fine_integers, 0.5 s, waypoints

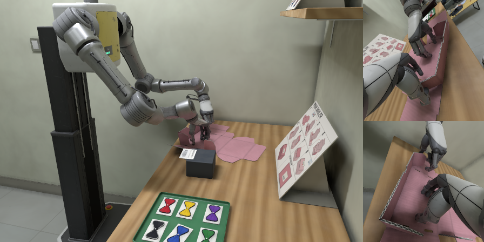R 507 107 818, 0 0 -100, 56 83 0, 60, tips 12 13 134, 25 89 135, 6 89 135, -11 89 131. L 539 261 833, 15 -5 -99, -31 95 -10, 23, tips 15 -22 122, 17 -77 123, 7 -47 79, -11 -44 70. Base. Camera 667 -1251 1430, -17 92 -35, 98 18 -1
50720,10728,81828,9220,30007,54,5955,1240,1287,13399,2508,8864,13541,648,8860,13503,-1127,8905,13146,53863,26114,83330,-4756,29648,-1128,2341,1506,-2231,12195,1714,-7659,12277,666,-4726,7897,-1103,-4367,7040,0,0,0

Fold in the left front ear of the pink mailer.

50634,10423,79893,9314,29994,35,6049,1330,1650,13443,2583,9407,13570,584,9304,13622,-1123,8925,13148,52987,22671,83032,-1224,30366,-672,2324,1513,-2294,12182,1722,-7800,12331,666,-4727,8009,-1103,-4367,7175,20,3,1
